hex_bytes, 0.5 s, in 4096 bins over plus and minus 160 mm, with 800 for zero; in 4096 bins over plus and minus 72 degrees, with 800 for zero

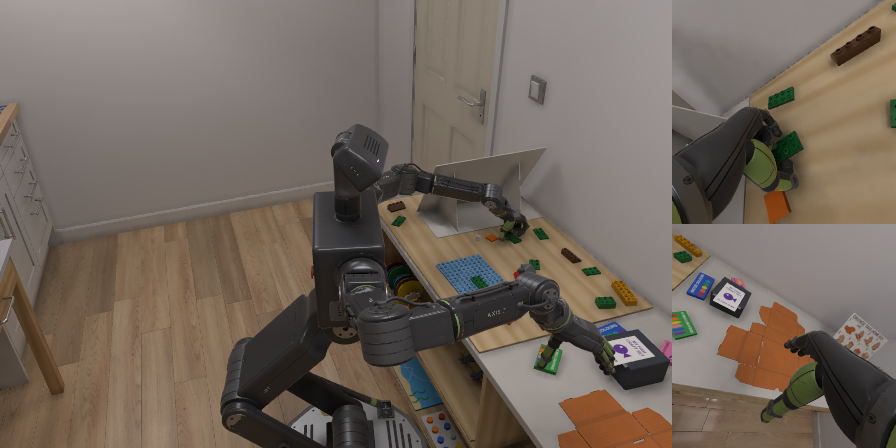R 432 850 819, 0 100 0, 100 0 3, 96, tips 15 -12 123, 21 106 124, 4 106 125, -13 107 122, -28 104 102. L 566 1111 1657, -1 100 0, -89 -1 -45, 24, tips 16 -20 107, 17 -74 107, 6 -44 75, -10 -40 66, -22 -39 60. Base. Camera 1118, -2 52 85, 100 5 0

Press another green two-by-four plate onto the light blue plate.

800800800800800800000800800800800800800800800800800800800800800800804807828800800800BF78077E67FF7FB810808800800800800800800800800800800800800
